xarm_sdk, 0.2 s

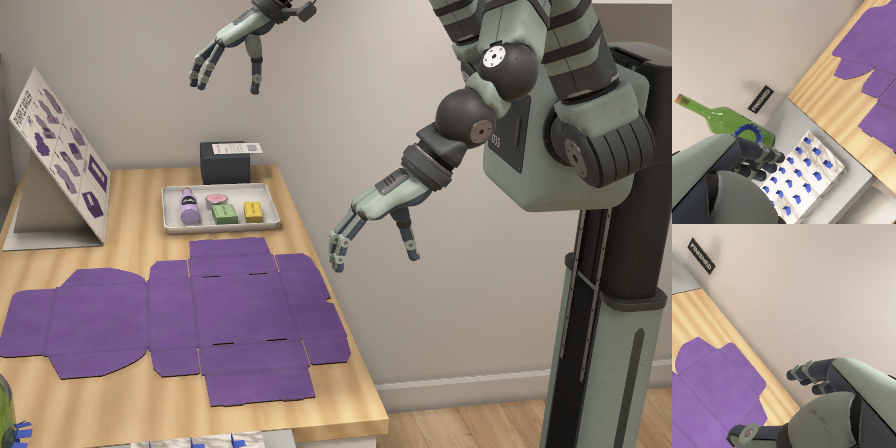R 558 -68 1196, 0 0 -100, 100 0 0, 73, tips 31 16 106, 20 96 101, 3 106 100, -13 106 95. L 432 326 1076, 0 0 -100, -100 0 0, 81, tips 13 10 103, 18 -89 104, 3 -90 105, -11 -90 102. Base. Camera 702 1270 1530, -21 -90 -39, -98 21 3
right.set_servo_cartesian([557.8, -68.2, 1196.3, -179.9, 0.1, 90.0])
right.set_gripper_position(770)
right.move_thumb(30.8, 15.6, 105.9)
right.move_index(19.8, 96.0, 101.1)
right.move_middle(3.2, 106.5, 100.1)
right.move_ring(-13.2, 106.1, 94.7)
left.set_servo_cartesian([432.3, 326.0, 1075.5, 179.9, -0.2, -90.0])
left.set_gripper_position(850)
left.move_thumb(12.6, 10.3, 103.3)
left.move_index(17.7, -89.0, 104.3)
left.move_middle(3.4, -89.5, 105.3)
left.move_ring(-10.5, -90.1, 102.1)
base.move(0.0, 0.0, 0.0)

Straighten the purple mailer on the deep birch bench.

right.set_servo_cartesian([557.6, -70.0, 1196.4, -179.9, 0.1, 90.0])
right.set_gripper_position(551)
right.move_thumb(34.8, 48.6, 94.9)
right.move_index(20.8, 104.0, 96.1)
right.move_middle(4.2, 118.5, 92.1)
right.move_ring(-14.2, 118.1, 85.7)
left.set_servo_cartesian([432.0, 324.5, 1076.2, 179.9, -0.1, -90.0])
